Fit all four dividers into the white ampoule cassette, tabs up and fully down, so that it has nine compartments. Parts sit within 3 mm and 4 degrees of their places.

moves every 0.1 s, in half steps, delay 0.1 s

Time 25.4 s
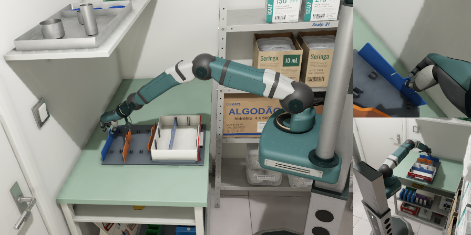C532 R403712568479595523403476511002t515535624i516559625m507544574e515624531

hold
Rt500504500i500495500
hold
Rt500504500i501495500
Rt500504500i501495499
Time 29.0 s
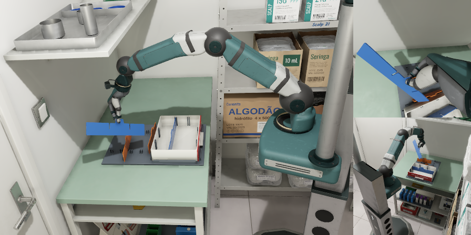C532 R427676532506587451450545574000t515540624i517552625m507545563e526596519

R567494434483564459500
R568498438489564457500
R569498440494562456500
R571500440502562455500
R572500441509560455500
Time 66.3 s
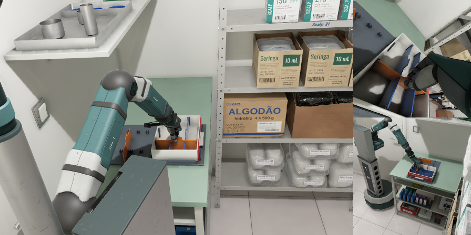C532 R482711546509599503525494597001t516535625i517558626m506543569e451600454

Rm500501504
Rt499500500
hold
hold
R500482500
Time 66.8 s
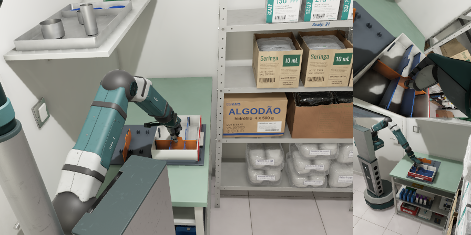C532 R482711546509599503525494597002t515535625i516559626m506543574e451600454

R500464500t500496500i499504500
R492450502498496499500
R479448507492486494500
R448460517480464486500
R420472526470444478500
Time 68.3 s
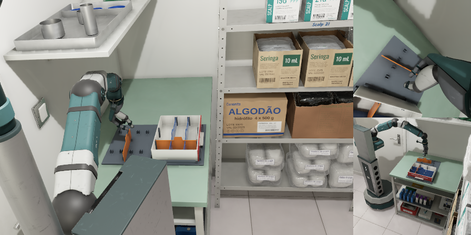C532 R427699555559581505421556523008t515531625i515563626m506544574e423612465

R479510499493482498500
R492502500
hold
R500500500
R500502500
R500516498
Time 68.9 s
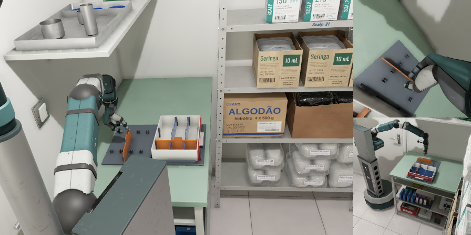C532 R424701555559580507420558515008t515531625i515563626m506544574e422615466

R500532498500502500500
R500540500
R500538500
R500536498
R500532500
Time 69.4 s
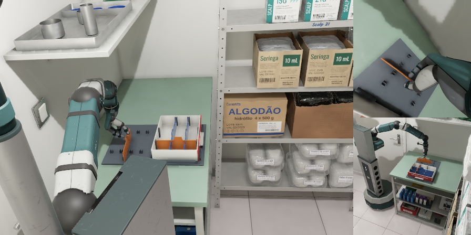C532 R424708555559580506420558515008t515531625i515563626m506544574e422618467

R500522500
hold
hold
Rt500507500i501494500
hold
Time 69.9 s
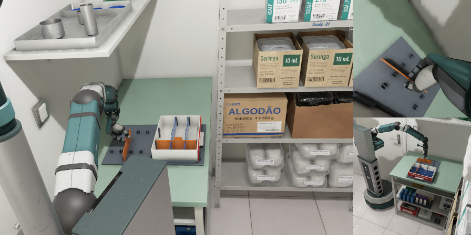C532 R424713554559580506420558516007t515531625i515562626m506544574e421620468

Rt500507500i501493500
Rt500506500i500493500
Rt500504498i500495498
Rt501509496i501491496m500500498
Rt501513494i502488494m500500497
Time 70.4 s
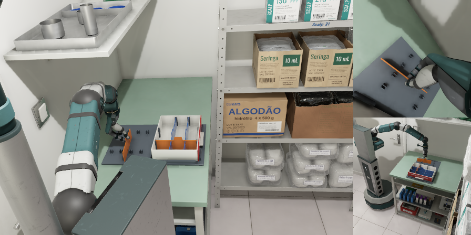C532 R424713555559580506420558516000t515538625i516555626m506544574e421620468

Rt501511496m500500497
Ri502489496m500500497
Rm500500497
R498500500m500500497
R487504499500498500500m500500497
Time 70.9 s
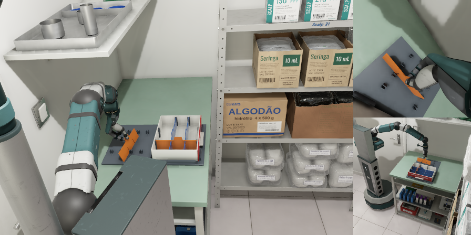C532 R424713555559580506420558516000t516540623i516554625m506544569e421620468

R475508500500496500500
R469514499500494500500m500500497
R469514499500494500500
R479504499m500500497
R492486500
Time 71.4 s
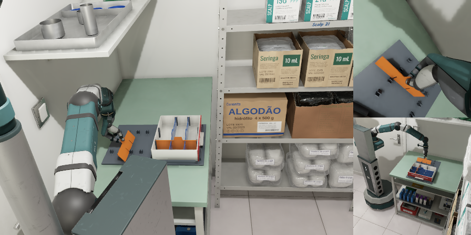C532 R418715555559580509419558513000t515541623i517554625m506544565e419622469

R500466500
R500450500i502489496m500501499
R500426500
R500410500
R502418500
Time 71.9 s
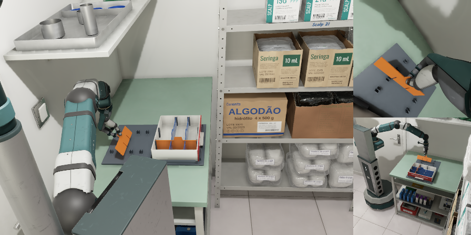C532 R417702555559580509419558512000t515541623i517554625m506545563e418614466

R502440500
R500468500
R500488500
hold
hold
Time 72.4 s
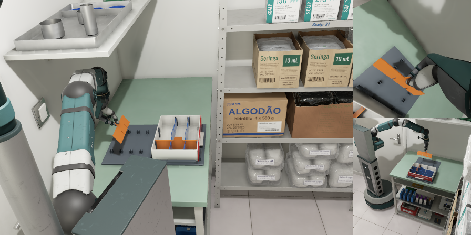C532 R417691555559580509419558512000t515541623i517554625m506545563e418611464

R519498510505514503500
R542496519510532506500
R571492528516554508500
R591490537522568513500
R606490538525576517500
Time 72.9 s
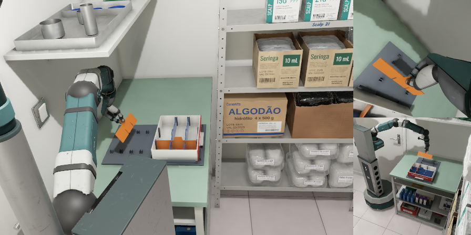C532 R428690559556583499424552540000t515541623i517554625m506545563e425611465

R614492536525580519500t502509497
R617492531528580520500
R619494524528576522500
R620494520530574522500
R621498516530572523500
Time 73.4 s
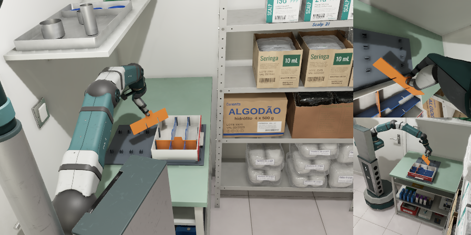C532 R454689566537592486461528588000t515541623i517553625m506545563e437611464

R620502510530570523500
R614508505530564523500
R589514501525548517500
R559520498515532513500
R529514499508516506500
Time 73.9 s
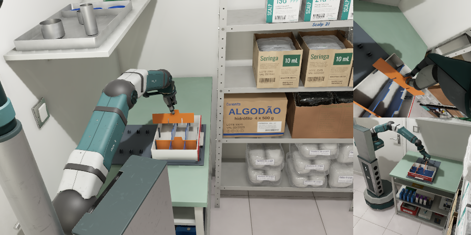C532 R483691569510599498518500598000t515541623i517553625m506545563e451611461

R510506500
Rt503509497
hold
R502502500502500500500
R502506500504500499500
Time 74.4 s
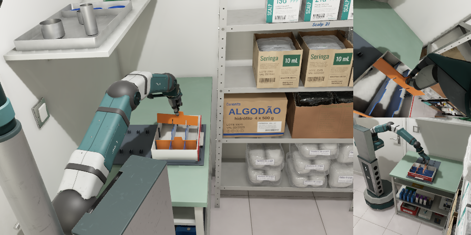C532 R485692569508600500522499598000t516541623i517553625m506545563e451612461

R501510498508500498500
R500514498
R500514498
R500508500500500500500
hold
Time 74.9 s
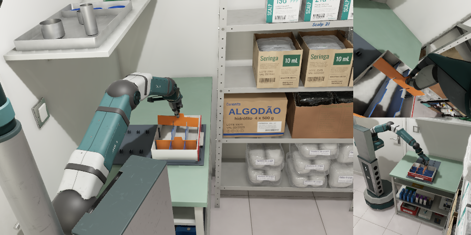C532 R485695569509600503522495597000t516540623i517553625m506545563e451611461

hold
R498502500500498498500
R498506500497496497500
R498510500
R498516500
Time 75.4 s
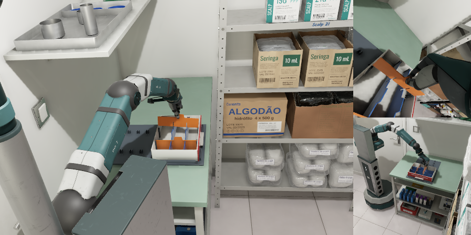C532 R485697569510599502520496598000t516540623i517553625m506545563e451612461

R500518500
R500518500
R500518500
R500516500
R500510500
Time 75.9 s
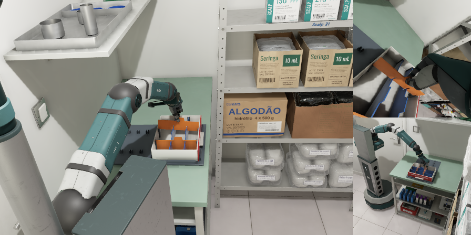C532 R485702569510599502520496598000t516540623i517553625m506545563e452615462

hold
hold
R498504500501496496500
R498510500501492494500
R496518501501492494500
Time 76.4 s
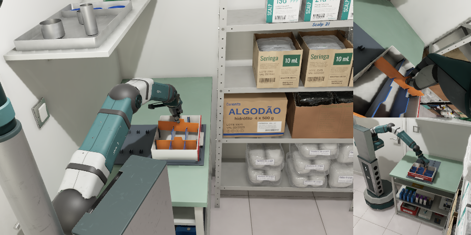C532 R485703569513599503517495598000t516540623i517553625m506545563e452615462

R496520501499492494500
R498524499499494496500
R500524498499496496500
R500524500
R500522500t502507498i501491497
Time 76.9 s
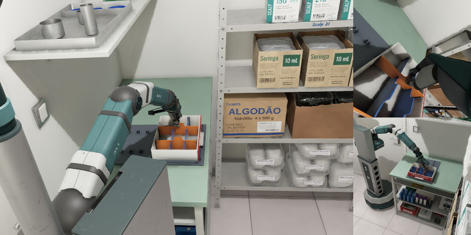C532 R484709569516599503513495599000t516540623i517553625m506545563e452618464

R500514500t500502499i500497499
Rt500499500i500501500
Rt500497500i500503500
hold
hold
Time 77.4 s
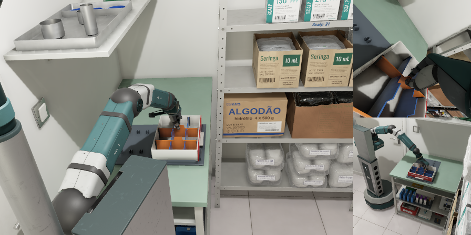C532 R485711569516599503513495599000t516537624i517556625m506545563e452619464

Ri500502500m500500502
Rt499498500i499502500m500501504
Rt499498501i499502500m500500505
Rt499498501m500498507
hold
R500496500m500499504
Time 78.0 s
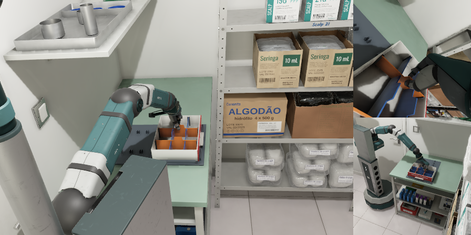C532 R485711569516599503513495599001t515535624i516559625m506544569e452619464

R500480500m500500502
R500460498t500494500i499506500m500500502
R498440490t500482500i499518500
R493428479t500480500i499520500
R485422456
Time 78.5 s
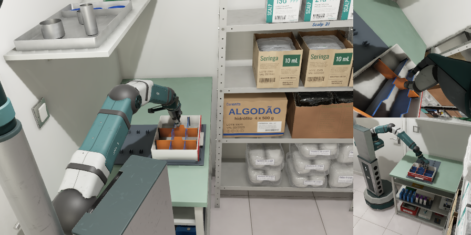C532 R484701568516599503513495599018t515524625i515570625m506543574e451611461

R478420435500500500500
R475420422i500502500
R474428418
R479444431
R486462450
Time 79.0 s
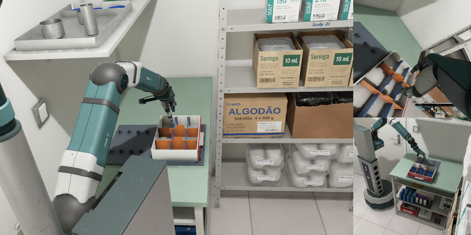C532 R478682550516599504513494599033t515514625i515580625m506543574e445587444

R494482475
R498494492
hold
hold
hold
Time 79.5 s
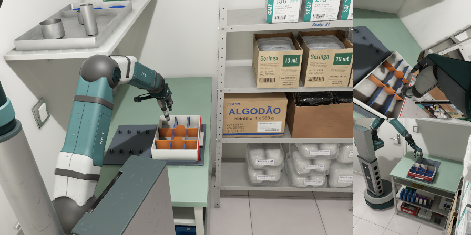C532 R477678546516599503513494599033t515514625i515580625m506543574e444584441

hold
hold
hold
hold
hold
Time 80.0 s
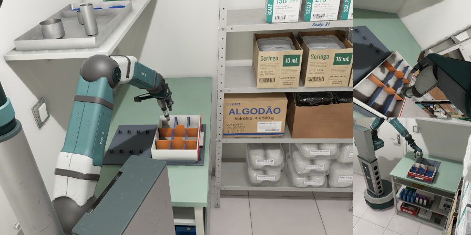C532 R477678546516599503513495599033t515514625i515580625m506543574e444584441

hold
hold
hold
hold
hold
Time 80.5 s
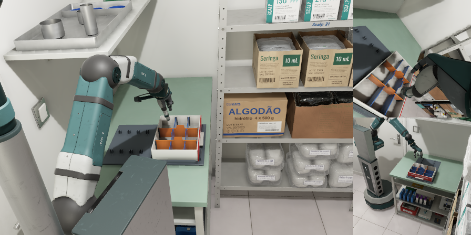C532 R477678546516599503513495599033t515514625i515580625m506543574e444584441

done
